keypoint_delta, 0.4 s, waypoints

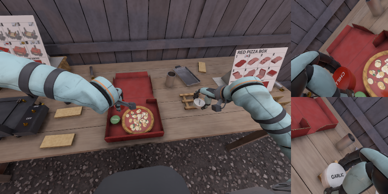R 258 408 301, 0 100 0, -31 0 95, 39, tips 13 11 105, 18 64 105, 4 62 105. L -104 380 268, 0 100 0, 7 0 -100, 39, tips 13 -13 104, 18 -65 105, 3 -65 105. Base. Head -8 44. Camera 552, 1 77 63, 100 -1 0

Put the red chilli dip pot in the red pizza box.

R499500500495499515504500485t501515498i499489498m500495498 L479530525479501518522501482t502479496i499515497m500507498 B500500500
